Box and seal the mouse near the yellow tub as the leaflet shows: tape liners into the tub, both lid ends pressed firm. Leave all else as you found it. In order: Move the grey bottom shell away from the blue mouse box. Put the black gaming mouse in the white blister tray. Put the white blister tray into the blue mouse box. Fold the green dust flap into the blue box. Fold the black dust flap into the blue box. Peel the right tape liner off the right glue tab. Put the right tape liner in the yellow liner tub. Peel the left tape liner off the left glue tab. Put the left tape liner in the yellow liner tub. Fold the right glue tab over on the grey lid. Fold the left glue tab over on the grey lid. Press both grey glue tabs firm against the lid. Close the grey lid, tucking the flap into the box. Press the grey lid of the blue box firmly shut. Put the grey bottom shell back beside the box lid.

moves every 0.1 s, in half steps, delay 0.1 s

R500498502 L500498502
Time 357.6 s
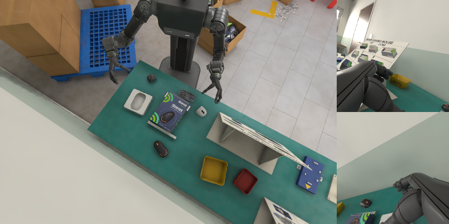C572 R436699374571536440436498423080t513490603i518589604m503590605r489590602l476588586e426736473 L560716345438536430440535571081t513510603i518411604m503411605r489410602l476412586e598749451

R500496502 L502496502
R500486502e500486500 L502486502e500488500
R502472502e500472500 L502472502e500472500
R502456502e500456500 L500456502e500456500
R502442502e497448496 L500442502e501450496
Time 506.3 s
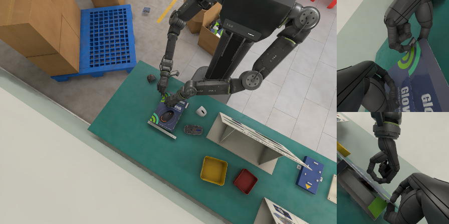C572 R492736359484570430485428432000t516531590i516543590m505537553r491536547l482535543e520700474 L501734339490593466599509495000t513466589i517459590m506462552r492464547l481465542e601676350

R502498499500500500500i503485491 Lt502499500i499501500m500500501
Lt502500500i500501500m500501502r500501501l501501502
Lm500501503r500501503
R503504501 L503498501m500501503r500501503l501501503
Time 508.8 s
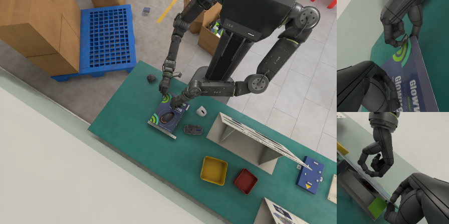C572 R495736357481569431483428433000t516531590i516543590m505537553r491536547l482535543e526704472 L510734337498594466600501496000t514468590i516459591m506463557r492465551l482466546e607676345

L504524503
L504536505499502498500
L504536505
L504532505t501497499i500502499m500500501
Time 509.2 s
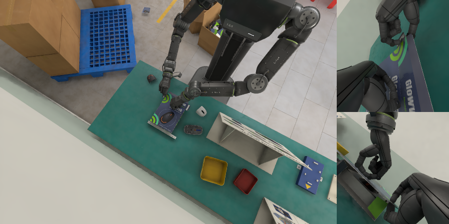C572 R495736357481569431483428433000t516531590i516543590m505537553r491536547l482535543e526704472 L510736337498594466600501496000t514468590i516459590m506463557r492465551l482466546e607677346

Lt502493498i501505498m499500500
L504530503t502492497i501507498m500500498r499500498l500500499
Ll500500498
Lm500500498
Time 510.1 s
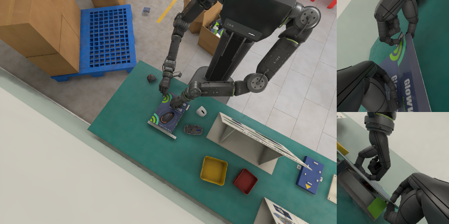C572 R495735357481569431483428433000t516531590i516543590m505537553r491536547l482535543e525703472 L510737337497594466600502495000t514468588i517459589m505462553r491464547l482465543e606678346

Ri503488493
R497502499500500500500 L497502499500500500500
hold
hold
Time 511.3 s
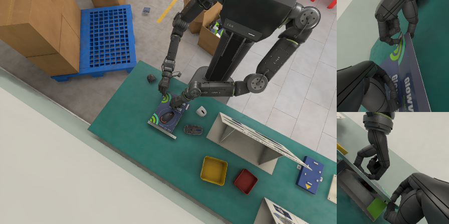C572 R493735358482569430483428433000t516531590i516543590m505537553r491536547l482535543e523702473 L510736337496594466600502495000t514468589i517459590m506463555r492464549l482466544e607678346

R488508508 Lt501492497i501506497m500499500r500500499l501500500
Li501507497m500499498l500500499
Ll500500498
Lt502493497m500500498r500499498
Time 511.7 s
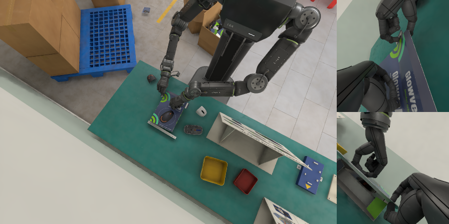C572 R492735358482569430483428433000t516531590i516543590m505537553r491536547l482535543e522702473 L510736338496594466600502495000t514467589i516459590m505462555r492465549l482466544e607678346

R498500501500500500500 Ll500499499
hold
hold
hold
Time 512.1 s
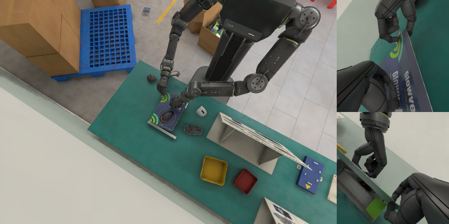C572 R492735358482569430483427433000t516532589i516543590m505537553r491536547l482535543e523702473 L510736338496594466600502495000t514467589i516459590m506462553r492464547l482465543e607677346

hold
R500500500500500500500 Lt502493496i502506496
hold
Li502505496
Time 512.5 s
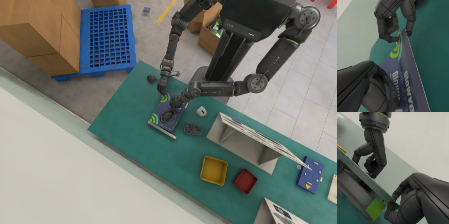C572 R492734358482569429482427434000t516532589i516543590m505537553r491536547l482535543e522702473 L510736338496594466600502495000t514468589i516459590m506462553r492464547l482465543e607678346

Rt502513491 Lt502493497
hold
R500500500500500500500 Lt501494497i501505497
hold
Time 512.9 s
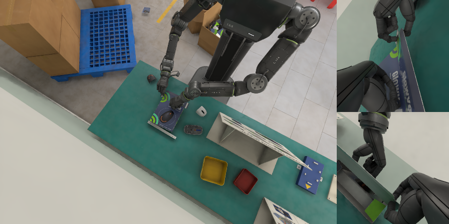C572 R492734358482568429482427434000t516532589i516543591m505537553r491536547l482535543e522702473 L510736337496594466600502495000t514468589i516459590m506462553r492464547l482465543e607678346

hold
hold
R503502501t502511494i502490494 Lt501495498i501503498m500500499l500500499
Rt501505498i501495498 Lt501501501i500499501r500500499
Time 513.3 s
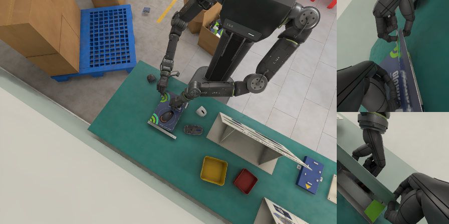C572 R492734358482568429482427434000t516532589i516543591m505538553r491536547l482535543e522702473 L510736337496594466600502495000t514467588i518459589m506462553r492464547l482465543e607677346

Rt500499500i500501500 Lm500500501r500500501l500500501
Li499498502m500500503r500501502l501501502
Rt500498500i499502500 Lt501499500i500499501m500501504r500501503l501501503
Rt500498500i499503500 Lt501495498i500503499
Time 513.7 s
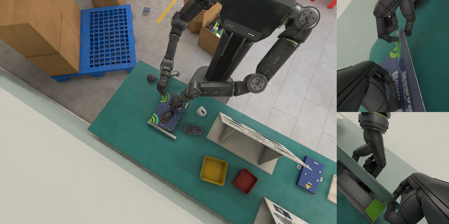C572 R492734358482568429482427434000t516531589i516544591m505538553r491536547l482535543e523702473 L510736337497594466600502495000t514469589i517459589m506462554r492464548l482465544e607678346

Rt500496500i499506500 Lt501492497i500505498m500500499r499500500l501500500
Rt499489500i498512500m500499504r500499504l500499503 Lr500499498l500499499
Rt498485501i498515501m500498506r500499503 Lm500500498l500500498
Rt498490501i498513501m500499506r501498503l501498503 Lm500499498l500500499
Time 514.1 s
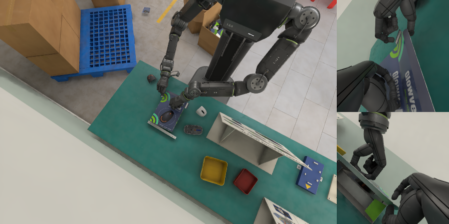C572 R492734358482568429482427434010t515523589i515554591m505537555r491535549l482534545e523702473 L510736337497594466600502495000t514467589i517459589m506463554r492464548l482465544e607677346

Rt499495501m500500505r500499504l501499503 Lr500500499l500500499
Rl500500503 Lt502492497i500506497
Rm500501502r500501503
Rr500500502
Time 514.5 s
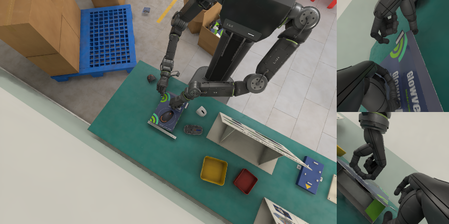C572 R492734358482568429482427434022t514515591i513564592m505537562r492534554l482533549e523702473 L510736338496594466600502495000t514467589i517459590m506462553r492464547l482465543e607678346

Rm500500501l501500501 Lt501496499i500503499m500500498r499499498l500499499
R500504500504488500500 Lt501499500i500500501m500501500r499500500l500499500
R496512502505474502500 L502508499499498498500m500501502r500501502l501501502
R494512505505462502500 L500510500499496498500t501499500m500501504r500501503
R490510507504456500500 L500512500l501501502
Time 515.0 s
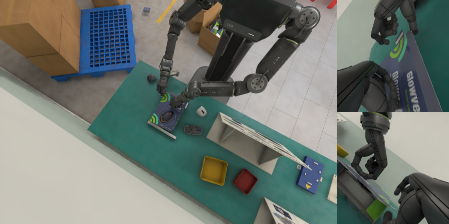C572 R492735358486569429486428432022t514515591i513564592m505536562r491534555l482533550e517699473 L510736338497594466600502495000t514468589i517459590m506463553r491464547l482465543e607678346

R491504509504454498500 L500514500499496498500m500500502r500500502
R490502507504454498500 L501514502501496497500l500500501
R492500506504454498500 L501516502501496497500t501498500m500500501
R494500505504454498500 L501518502501496497500i500499501
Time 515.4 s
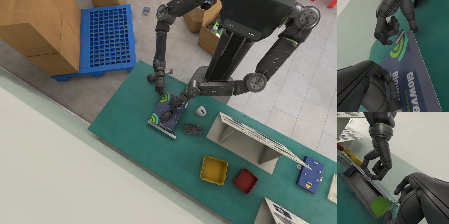C572 R491736358503570429504429430022t514515591i513564592m505536562r491534555l482533550e499684467 L509737338498594466600501497000t514469589i517460589m506463556r491465550l482466545e606678347

R495500503504454498500 L499518503499496498500m500500501
R496500502502452499500 L499520503498496496500
R496500500502452499500 L500522504498496496500r500501500
R496500500503454501500 L500522504498496496500
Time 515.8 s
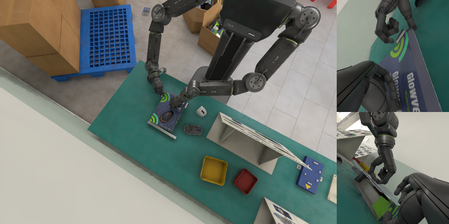C572 R491736359522571433522429433022t514515591i513564592m505536562r491534555l482533550e493677458 L509737338499594466600501499000t514469588i517461588m505463557r491465550l482466546e605678348

R496500500504466500500 L500522504499496498500
hold
R498502501502492499500 L500522504
hold
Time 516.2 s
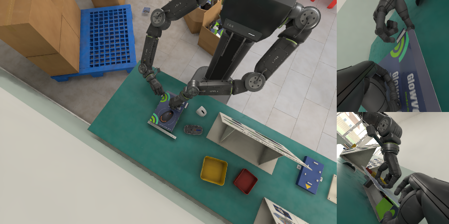C572 R491736359535572440536430438022t514515591i513564592m505536562r491534555l482533550e492676449 L509737338500594466600500501000t514470588i517461588m505463557r492466550l482466546e604678348

R500502500
hold
hold
hold
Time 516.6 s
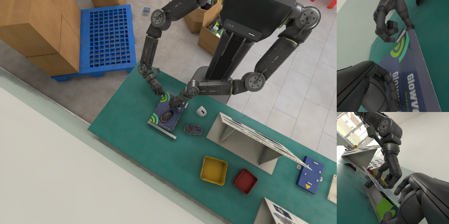C572 R491737359536572440536430438022t514515591i513564592m505536562r491534555l482533550e493676448 L509737338500594466600500501000t514470588i517461588m505463557r492466550l482466546e604678349

hold
hold
R498500501
R498500501
hold
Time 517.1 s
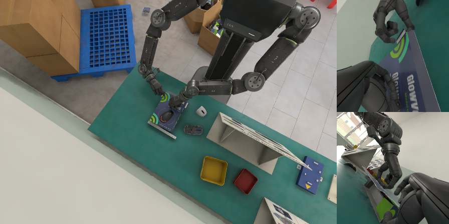C572 R491737360536572440536430438022t514515591i513564592m505536562r491534555l482533550e492676449 L509737338500594466600500501000t514470588i517461587m505463557r492466550l482466546e604678349

R498502501
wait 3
R504496498
R505494496497498499500
R505494496
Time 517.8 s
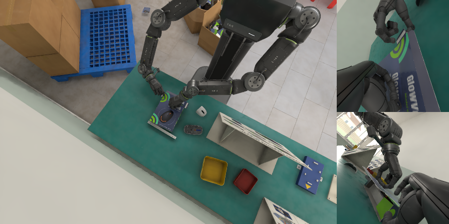C572 R491737360536572440536430438022t514515591i513564592m505536562r491534555l482533550e492676449 L509737338500594466600500501000t514470588i517461587m505463557r492466550l482466546e604678349

hold
hold
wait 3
Rt500505500i500495500
hold
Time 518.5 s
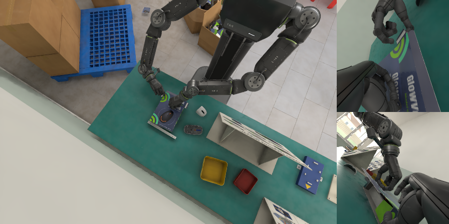C572 R492736359537571440537429439022t514515591i513564592m505536562r491534555l482533550e493676448 L509737338500594466600500501000t514470588i517461587m505463557r492466550l482466546e604678349

Ri501495500
Ri501495500
Rt501502500i501495500
Ri500495500
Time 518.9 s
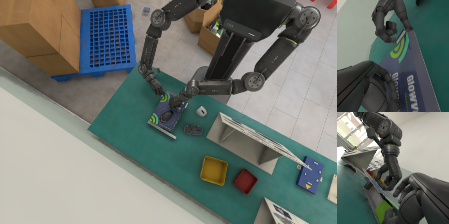C572 R492736359537571440537429439013t514520591i515556592m505536562r491534555l482533550e493676448 L509737338500594466600500501000t514470588i517461587m505463557r492466550l482466546e604678349

Rt500503500i500495500
Rt500504500i501495500
Rt500504500i501495500 Li499499503
Rt500504500i500495500
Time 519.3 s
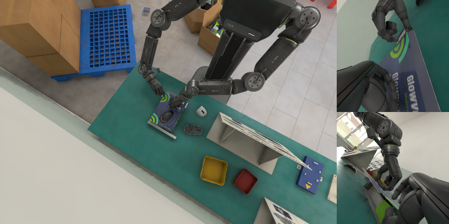C572 R492736359537571440537429439008t514523591i515551592m505536562r491534555l482533550e492676448 L509737338500594466600500501000t514470588i517461587m505463557r492466550l482466546e604678349

Rt500503500i500495500 Lt501495501i500500502r500500501l500500501
Rt500503500i501495500 Lt501491499i500503500m500500499r500499500l501500500
Rt500503499i501496499 Lt502490498i501505499m500500498r500499498l500500499
Rt500504499
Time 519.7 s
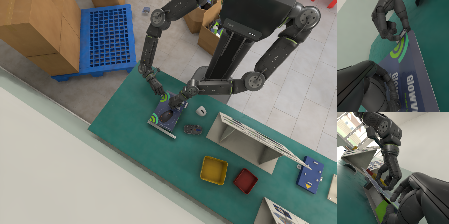C572 R492736359537571440537429439001t515527591i516545592m505536562r491534555l482533550e493676448 L509737338500594466600500501000t514470588i517461588m506463557r492465551l482466546e604678349

Rt500501499 Lm500500498l500500498
Rt501503498i501495497m500500499r500500499l500500499 Lm500500498r500499498l500499498
Rt501506496i501492495m500500497r500500497l500500498
Rt501507496i501492495 Lm500499498
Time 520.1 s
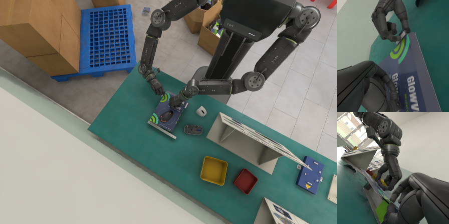C572 R492736359537571440537429439000t515529590i516544592m505536562r491534555l482533549e493676448 L509737339500594466600501501000t514470588i517461588m506463554r492464548l482466544e604678349

Rt501508496i501492495m500500497l501500498
Ri500492495m500500497r500500498l501500498 Lr500500499
Rt501508497r500500498
Rm500500497r500500498l500500498
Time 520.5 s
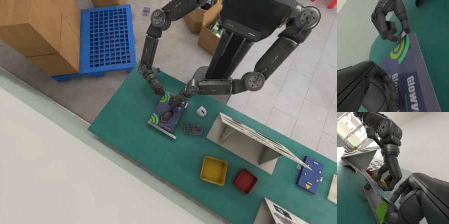C572 R492735359537571440537429440000t514530590i516543591m505536558r492533552l483533547e493676448 L509737339500594466600501501000t514470588i517461588m506462552r492464547l481465543e604678349

Rr500500498l500500498
hold
Rm500500498r500501498l500501498
hold
hold
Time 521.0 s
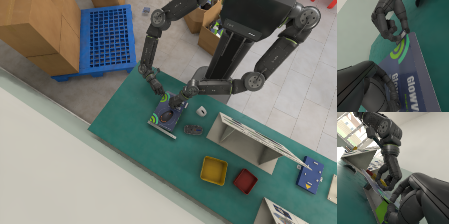C572 R492736359537571440537429440000t514530590i516543591m506536554r492534549l482534544e493676448 L509737339500594466600501501000t514470588i517461588m506462552r492464547l481465543e604678349

Rm500501499r500501499l500501499
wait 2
R493502503
R486502507r500501499
R478500510
R475500512
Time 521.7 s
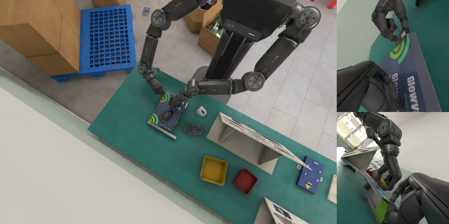C572 R491735360537571440537429440000t515531591i516544592m505537553r492536547l482535542e493676448 L509737339500594466600501501000t514470588i517460588m506462552r492464547l481465543e604678349

R471498514
R474496515
R477488511t501508496
R478480510
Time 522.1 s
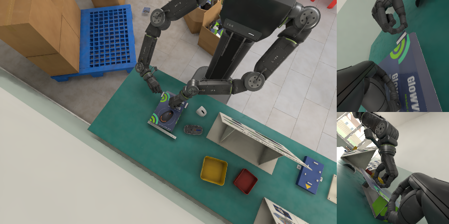C572 R487735362537571440537429439000t515532590i517541590m505537553r492536547l482535542e492675449 L509737339500594466600501501000t514470588i517461588m506462552r492464547l481465543e604678349

R484464508
R493452503
R498460501
hold
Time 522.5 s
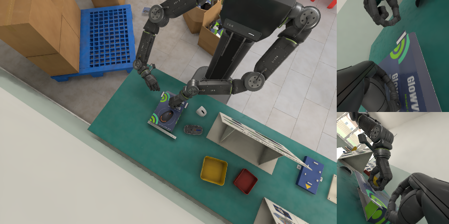C572 R485729363536571440537429439000t515533590i517541590m505537553r492536547l482535542e490672451 L509737339500594466600501501000t514470588i517461588m506462552r492464547l481465543e604678349

Rt501505497i501495497m500501499r499501499l500501500
Rt500501500i500499500r499501500
Rm500500501r500500501l500499501
R501500497t500501499i500500499m500499503r500499503l501499502
Rt500501499m500499504l501499503
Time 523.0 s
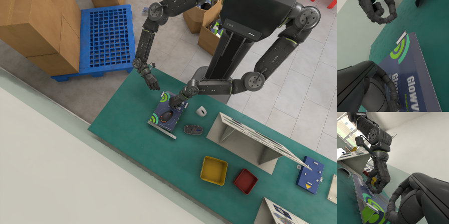C572 R485727363537571440537429439000t515532590i516541591m506538553r491536547l481535543e489671453 L509737339500594466600501501000t514470588i517461588m506462552r492464547l481465543e604678349

R499500498r500499502
hold
Rm500500501r500500501l500499501 L499502498500500500500
Ri500498500r500500501
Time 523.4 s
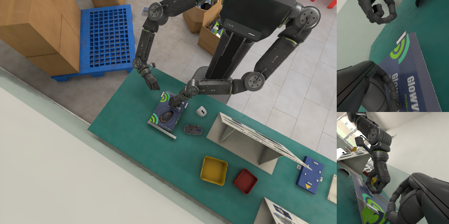C572 R485727363537571440537429439000t515532590i516542590m506537556r492535550l482534545e489671453 L509737339500594466600501501000t514470588i517461588m506462552r492464547l481465543e604678349

Rt500502500 L499502498
hold
hold
L503498501
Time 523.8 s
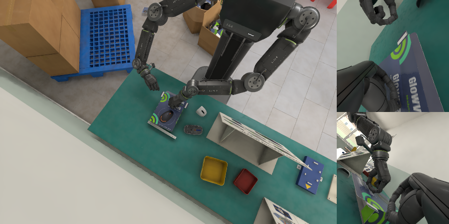C572 R484727363537571440536429439000t514532590i516542591m506537557r492535551l482533546e489671453 L508736339500594466600501501000t514469589i517460590m506462552r492464547l481465543e604678348

hold
hold
Li501505496
hold
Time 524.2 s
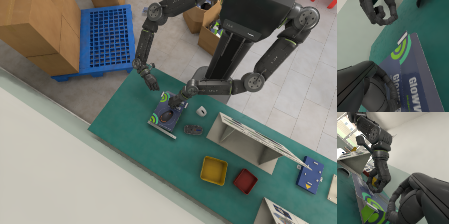C572 R484727363537571440536429439000t514532590i516542591m506537557r492535551l482533546e489670453 L508736339500594466600500501000t514468590i517460590m506462552r492464547l481465543e604678348

L503498501t501493496
Li501505496
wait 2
Lt501495497i501504497
Rt500497500i499504500m500500502r500500501l500500501 Lt501501499i501497500m500500502r500501501l500500501
Rt500491500i499512500m500500504r500500502l501499502 Lt500509501i499487501m500500504r500502505l501502505
Rt500489500i498516500m500500504r500501503l501499503 Lt500514502i498482502m500503508l501502506
Rt500491500m500499503r500500502 Li498485502m500502507
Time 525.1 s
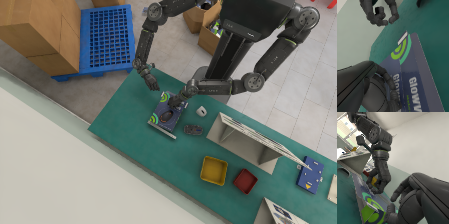C572 R484727363537571440536429439007t514525590i515553591m506537560r492535553l482533548e489670453 L508736339500594466600500501007t514475590i516448591m506463557r492466551l482467547e604678348

Rm500500502r500500502 Lt500506500i498490501m500500505r500500502l500500503
Rl500500501 Lt500501500r500500502
Rr500499501 Li498497500
Lt500499500i499499500r500500502
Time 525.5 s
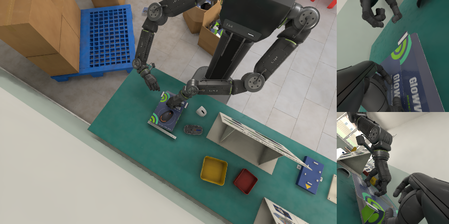C572 R484727363537571440536429439015t514520590i514559591m506537562r492535555l482532550e489670453 L508736339500594466600500501017t514480591i514439591m506463562r492466553l482467550e604678348

Li499501500
Li499500500
Lt500496499i500504499m500500499r500500499l500500499
Lt500493498i501506498m500500497r500500498l501500498
Lt500492498i501507498r500500498
Lt501494498i501506498m500500497r500500498l501500498
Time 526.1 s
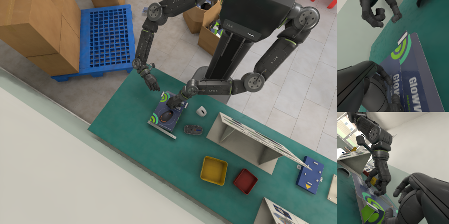C572 R484727363537571440536429439015t514520590i514559591m506537562r492534555l482532550e489670453 L508736339500594466600500501007t514474589i515445590m506463560r492466553l482467548e604678348

Lt500505502i499497502m500500503r500500502l500500501
Lr500500502
Li499496502
R505502502500504500500 L503502501r500500501l500500501
